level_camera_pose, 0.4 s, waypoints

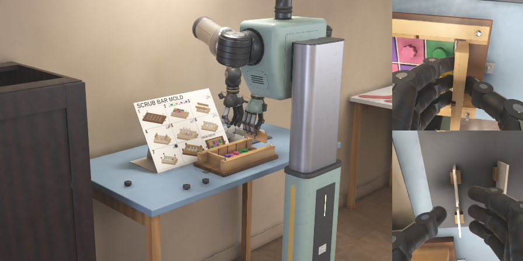R 164 704 2496, 0 100 0, 75 0 67, 24, tips 0 -22 145, 23 20 147, 0 20 147, -23 20 147. L 243 685 2311, -10 99 1, 74 6 67, 5, tips 0 14 144, 23 -9 146, 0 -9 147, -23 -9 147. Base. Camera 1638, 0 28 96, 100 1 0
R541676874500600500575500567024t500500500i500500500m500500500r500500500 L561671828490599501574506567005t500500500i500500500m500500500r500500500 B500500500

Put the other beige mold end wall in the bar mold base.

Rt500499500 L560672827490599501574507567000t500472484i500517492m500517492r500517492
